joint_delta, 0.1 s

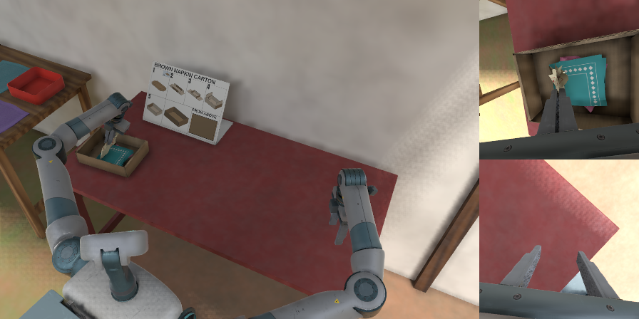R joints 107 44 -92 80 -79 103 -91, 668 -346 981, -1 0 -100, -79 -62 1, 71. L joints 109 63 -110 68 77 -97 16, 607 713 896, -8 38 -92, 20 -90 -39, 2. Torso joints 547. Base. Camera -229 -520 2158, 60 38 -70, 56 -83 2

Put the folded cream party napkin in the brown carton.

L488486481541463492553503 B500500500
